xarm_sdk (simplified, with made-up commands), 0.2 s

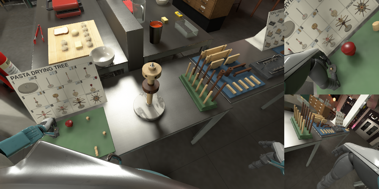R 329 -378 194, 9 15 -98, 87 -50 0, 96, tips 15 -12 123, 21 106 124, 4 106 125. L 245 570 8, 0 1 -100, -81 -59 -1, 19, tips 17 -23 106, 17 -70 107, 6 -44 75. Base. Camera 89 19 768, 56 16 -81, 27 -96 0
right.set_servo_cartesian([329.1, -378.1, 194.2, -180.0, -10.0, 60.3])
right.set_gripper_position(850)
right.move_thumb(15.0, -12.0, 123.1)
right.move_index(21.2, 105.6, 124.2)
right.move_middle(4.1, 106.3, 125.3)
left.set_servo_cartesian([245.5, 569.9, 7.6, -179.6, 0.2, -53.9])
left.set_gripper_position(165)
left.move_thumb(16.7, -23.1, 106.3)
left.move_index(16.9, -69.7, 107.3)
left.move_middle(6.2, -43.7, 74.6)
base.move(0.0, 0.0, 0.0)

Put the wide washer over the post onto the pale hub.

right.set_servo_cartesian([329.2, -377.9, 194.3, -180.0, -10.0, 60.3])
left.set_servo_cartesian([244.6, 569.5, 6.6, -179.8, 0.2, -54.0])
left.set_gripper_position(188)
left.move_thumb(16.6, -18.7, 106.3)
left.move_index(17.9, -64.8, 107.3)
left.move_middle(6.2, -43.7, 74.7)
base.move(-0.1, -0.1, 0.0)
